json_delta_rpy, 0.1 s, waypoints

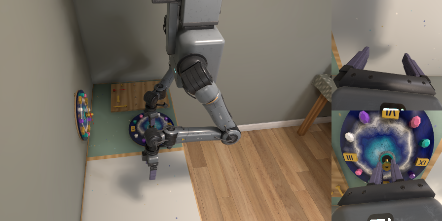R 197 -51 74, 0 -1 -100, -25 97 -1, 25. L 246 348 171, 9 18 -98, -8 98 18, 94. Base. Camera 296 986 1233, -13 -69 -71, -99 15 3

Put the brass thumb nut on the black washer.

{"right": {"position": {"x": -0.1, "y": -0.3, "z": -8.6}, "rotation": {"roll": 0.1, "pitch": 0.0, "yaw": -0.6}, "grip": 0.01}, "left": {"position": {"x": 0.6, "y": 0.3, "z": -0.1}, "rotation": {"roll": -0.3, "pitch": -0.4, "yaw": -0.7}}, "base": {"forward": -0.3, "left": 0.2, "turn_left": 0.0}}
